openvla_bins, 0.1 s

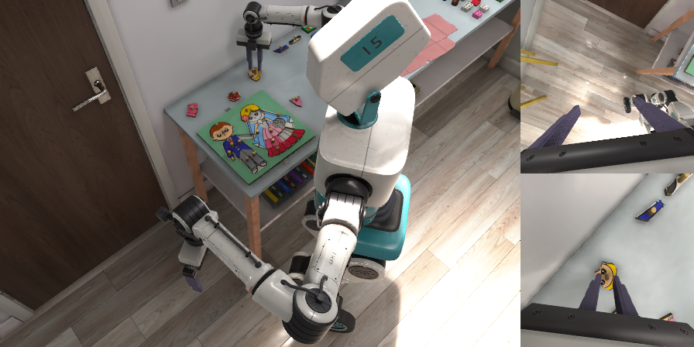R -21 -442 1789, 2 55 84, 98 17 -13, 27. L -134 223 1096, 2 54 84, 28 -81 52, 128. Base. Camera 1304, -2 -54 -84

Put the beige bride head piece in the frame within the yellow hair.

128 131 132 128 128 128 54 128 128 128 128 128 128 255 128 128 128
